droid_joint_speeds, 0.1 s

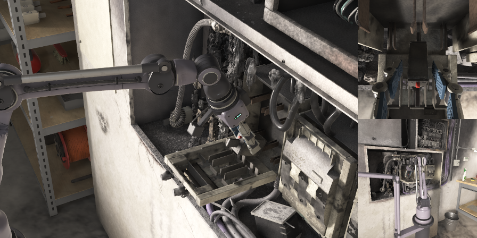R joints 18 20 89 10 64 -20, 583 -151 233, 47 0 -88, -1 -100 -1, 50. Camera 9 -902 935, 39 72 -57, 88 -47 1

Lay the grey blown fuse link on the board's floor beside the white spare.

[0.00, 0.00, 0.00, 0.00, 0.00, 0.00, 0.85]
